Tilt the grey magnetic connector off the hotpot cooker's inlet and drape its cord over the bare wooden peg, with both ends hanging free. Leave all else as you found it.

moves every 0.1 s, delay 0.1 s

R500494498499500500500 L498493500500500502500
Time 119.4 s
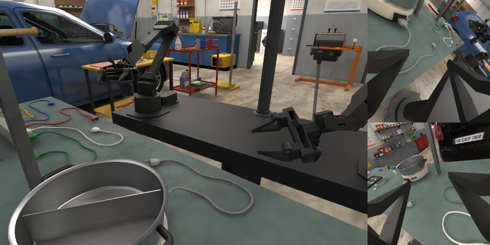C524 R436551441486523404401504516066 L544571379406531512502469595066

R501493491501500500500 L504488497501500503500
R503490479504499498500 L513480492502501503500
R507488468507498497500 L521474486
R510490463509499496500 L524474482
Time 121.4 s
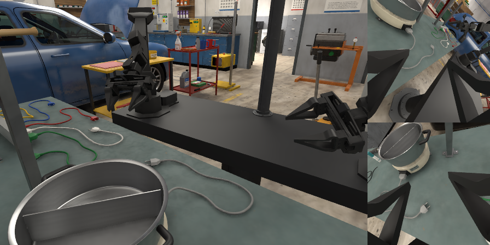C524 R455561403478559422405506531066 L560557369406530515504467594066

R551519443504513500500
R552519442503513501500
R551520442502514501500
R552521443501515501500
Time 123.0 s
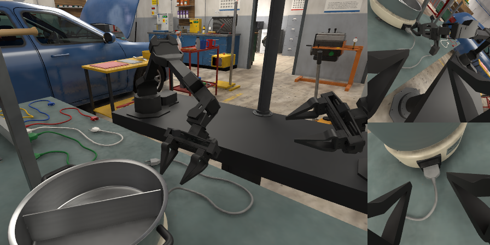C524 R492586363450565443423497564057 L560557369406531515504467594066

R482510480
R482508480
R484505482497500500495
R488502483
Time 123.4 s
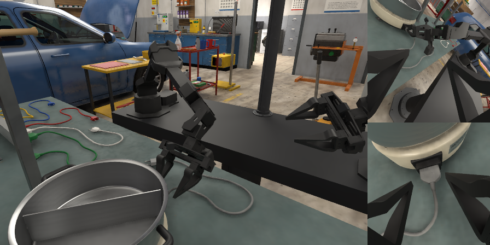C524 R488593359449565444424496565052 L560557369406531515504467594066

R492499485497500500492
R495495487
R496491490497500500491
hold
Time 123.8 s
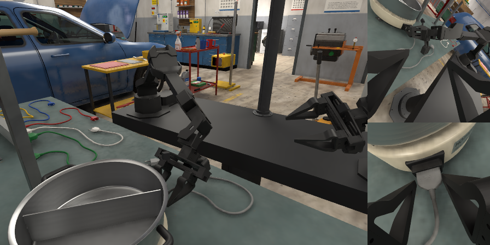C524 R485597357448565445424495565038 L560557369406531515504467594066

R501487491496499499494
hold
hold
R501488492496497499490
R501488492496494499500
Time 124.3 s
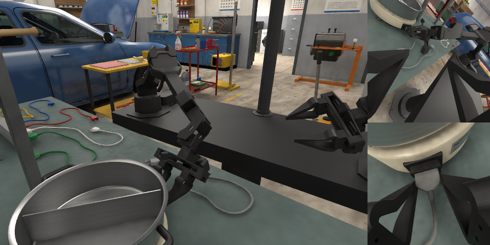C524 R485597357448565445424495565037 L561558369406531515504467594066

R501488493496490499500
R501488494497486499500
R502488495497483499500
R502488497498482499500
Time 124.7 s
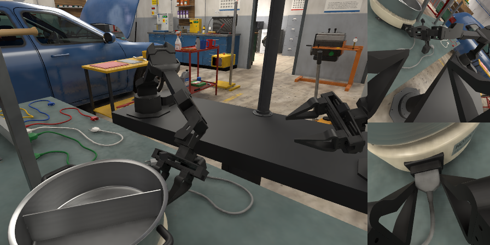C524 R485597356453565440420496559038 L561558369406531515504467594066

R504488500499481500500
R506487503500481500500
R511484511501486497500
R517483519502491496500
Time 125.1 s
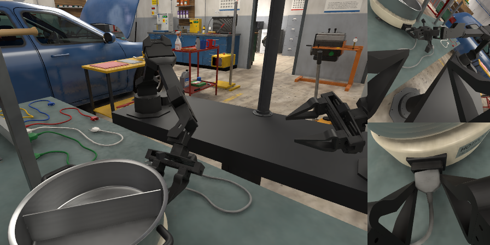C524 R485598357465566433410495543038 L561558369406531515504467594066

R519492522504496496500
R519499518505498496500
R516503508504498496500
R511504500503499496500
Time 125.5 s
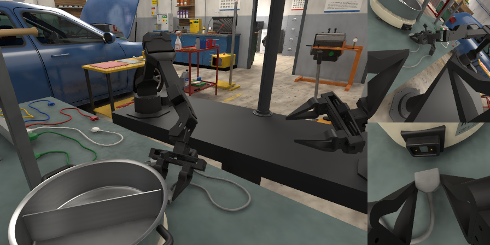C524 R488602364470572438408495539037 L561558369406531515504467594066

R507503496
R505499494500500498523
R504495494499500498500
hold
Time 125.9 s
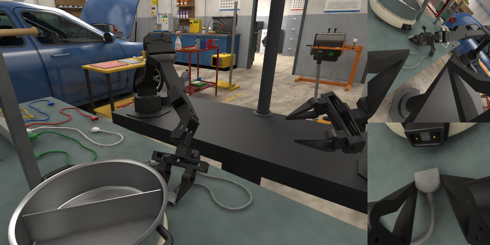C524 R490604364472575440408496538052 L561558369406531515504467594066

hold
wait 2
R502476499498500499500
R509458502497499498500
R525444505496494497500
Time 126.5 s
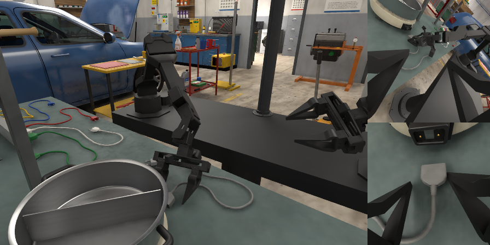C524 R491604364472575440407495537060 L561558369406531515504467594066

R545436506495488497490
R566450507496480498500
R580470508498474498494
R586481506498471498500
